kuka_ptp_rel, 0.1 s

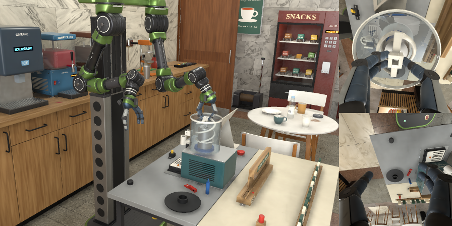R joints -3 -36 143 -41 -98 -91, 269 -285 1092, 18 0 -98, 3 100 1, 100, tips 0 -59 145, 12 58 147, -12 58 146. L joints -29 14 100 -19 -80 -152, 545 0 1103, -2 0 -100, 100 2 -2, 24, tips 0 20 144, 12 -20 146, -12 -21 146. Torso joints 833. Base. Camera 1189 -1554 1623, -47 84 -29, 87 50 3

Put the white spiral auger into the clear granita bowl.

R: GRIP(100.0)
L: PTP_REL {A1 -0.01, A2 -0.11, A3 -0.31, A4 -0.03, A5 0.40, A6 0.15}
L: GRIP(8.8)
